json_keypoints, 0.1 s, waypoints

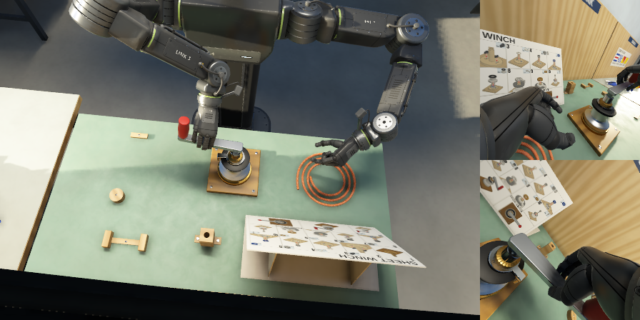R 410 -34 981, 13 -18 -98, 99 11 12, 19, tips 13 23 104, 17 56 105, 4 55 106, -10 53 103, -23 50 92. L 398 292 950, -21 -80 -57, -97 26 -1, 25, tips 13 -13 105, 13 -65 106, 6 -37 62, -8 -34 55, -18 -33 50. Camera 840 64 1819, -41 0 -91, -9 100 4
{"right": {"points": [394.4, -12.2, 1097.5, 390.9, -35.7, 978.3, 429.9, -31.4, 982.8], "thumb": [12.8, 23.5, 104.3], "index": [17.0, 56.1, 105.4], "middle": [3.7, 54.9, 105.5], "ring": [-10.4, 53.2, 102.5], "little": [-23.3, 50.4, 91.8]}, "left": {"points": [422.7, 387.8, 1017.9, 375.7, 298.2, 949.5, 419.5, 286.5, 949.7], "thumb": [12.8, -13.2, 104.6], "index": [12.7, -65.5, 105.5], "middle": [5.5, -36.8, 62.0], "ring": [-8.0, -33.5, 55.4], "little": [-18.2, -32.7, 50.1]}}

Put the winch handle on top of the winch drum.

{"right": {"points": [406.4, -19.9, 1094.0, 399.9, -36.4, 974.7, 424.7, -33.8, 975.6], "thumb": [12.7, 51.6, 92.3], "index": [16.7, 38.2, 99.3], "middle": [4.0, 45.9, 102.0], "ring": [-9.9, 48.4, 100.9], "little": [-23.0, 51.8, 91.7]}, "left": {"points": [422.6, 387.5, 1018.1, 375.1, 298.1, 949.6, 419.9, 286.1, 949.9], "thumb": [12.9, -12.5, 104.5], "index": [12.8, -65.6, 105.5], "middle": [5.5, -36.8, 61.5], "little": [-18.1, -32.7, 50.2]}}
